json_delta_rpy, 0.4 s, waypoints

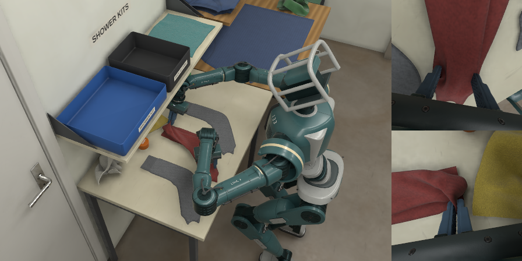R 602 40 818, 13 31 -94, 99 -4 13, 5. L 345 197 799, -1 0 -100, -83 -55 1, 54. Base. Camera -55 1169 2255, 28 -59 -76, -91 -41 -1

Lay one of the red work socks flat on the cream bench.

{"right": {"position": {"x": -5.3, "y": -11.8, "z": -9.8}, "rotation": {"roll": 0.5, "pitch": 2.5, "yaw": 0.6}, "grip": 0.18}, "base": {"forward": -0.1, "left": 0.0, "turn_left": 0.0}}
